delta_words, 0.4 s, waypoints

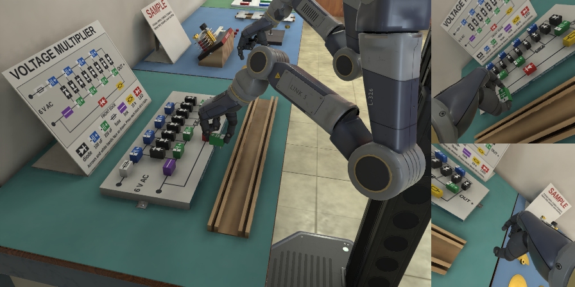R 123 455 1186, -1 100 -1, -97 -1 24, 29, tips 15 16 124, 15 77 125, 7 44 74, -10 40 66, -21 39 59. L 4 489 739, 1 100 -1, 96 -1 -28, 19, tips 15 -23 124, 15 -68 125, 6 -44 63, -10 -41 57, -22 -41 51. Base. Camera 583, 0 57 82, 100 0 0

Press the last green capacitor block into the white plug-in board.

R right 21 up 8 away 25 tipaway 0 open 1t500499500i500500500m500500499r500500500l500500500 L left 26 away 75 tipaway 1 cw 35 close 15t501485497i502515496m500500500r500499499l500500500 B500500500
